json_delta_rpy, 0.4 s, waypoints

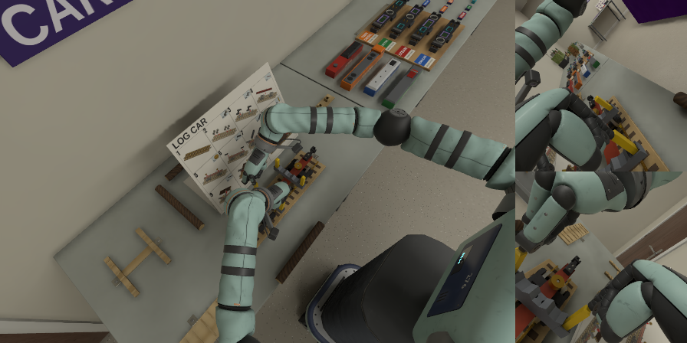R 582 61 990, -1 18 -98, -1 98 18, 0, tips 18 37 67, 15 37 104, 5 37 63. L 482 50 991, 0 -17 -99, -1 99 -17, 0, tips 18 -37 67, 15 -37 104, 5 -37 62. Base. Camera 301 310 1711, 36 -34 -87, -74 -67 -4

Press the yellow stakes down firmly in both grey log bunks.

{"right": {"position": {"x": 2.0, "y": 1.0, "z": -3.7}, "rotation": {"roll": -0.1, "pitch": 0.0, "yaw": 0.0}, "thumb": {"thumb_x": 0.2, "thumb_y": 0.3, "thumb_z": 0.0}, "index": {"index_x": -1.0, "index_y": 5.0, "index_z": 2.0}, "middle": {"middle_x": 0.3, "middle_y": -0.6, "middle_z": 0.6}}, "left": {"position": {"x": 1.4, "y": -1.7, "z": -4.9}, "rotation": {"roll": 0.2, "pitch": 0.1, "yaw": 0.0}, "thumb": {"thumb_x": 0.4, "thumb_y": -0.3, "thumb_z": 0.5}, "index": {"index_x": -0.1, "index_y": -3.7, "index_z": 1.2}, "middle": {"middle_x": 0.0, "middle_y": 0.0, "middle_z": -0.1}}, "base": {"forward": 0.0, "left": 0.1, "turn_left": 0.0}}
